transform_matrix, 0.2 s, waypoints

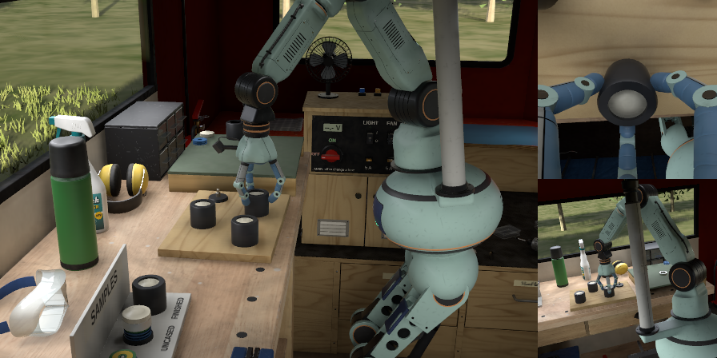R 364 273 67, 1 0 -100, -57 -82 0, 53, tips 0 -34 146, 30 17 147, -30 18 146. Base. Camera 184 1693 609, 10 -94 -33, -99 -11 0
matrix: 0.820 -0.572 0.006 0.364 -0.572 -0.820 -0.003 0.273 0.006 -0.001 -1.000 0.067; gripper: 0.053; thumb: 0.000 -0.034 0.146; index: 0.030 0.017 0.147; middle: -0.030 0.018 0.146
base: 0.000 0.000 0.000

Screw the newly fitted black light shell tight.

matrix: 0.810 -0.587 0.003 0.364 -0.587 -0.810 -0.003 0.274 0.004 0.001 -1.000 0.068; gripper: 0.057; thumb: 0.000 -0.037 0.146; index: 0.032 0.019 0.147; middle: -0.033 0.019 0.146
